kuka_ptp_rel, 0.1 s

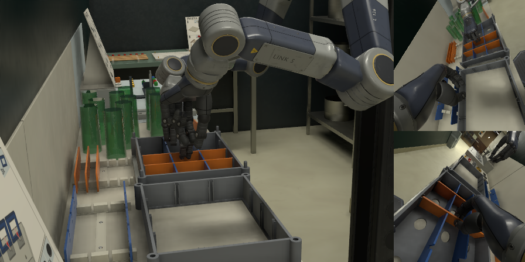R joints 27 26 -57 71 62 -69 -73, 437 -6 51, 1 11 -99, 1 99 11, 0, tips 15 40 124, 23 54 125, 6 54 124, -10 43 56, -22 42 51. L joints 65 44 -51 79 70 -96 -70, 466 335 192, 0 0 -100, -42 91 0, 15, tips 15 -32 124, 24 -62 125, 6 -61 125, -10 -40 66, -22 -39 60. Torso joints 723. Base. Camera 609 1262 475, -15 -95 -27, -99 17 -3

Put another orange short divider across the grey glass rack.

R: PTP_REL {A1 0.03, A2 -0.05, A3 -0.03, A4 0.06, A5 -0.05, A6 0.00, A7 0.02}
R: GRIP(1.6)
R: SET_thumb({thumb_x 0.1, thumb_y -2.6, thumb_z 0.5})
R: SET_index({index_x 0.0, index_y 1.8, index_z 0.4})
R: SET_middle({middle_x -0.2, middle_y 2.2, middle_z 0.5})
L: GRIP(14.8)
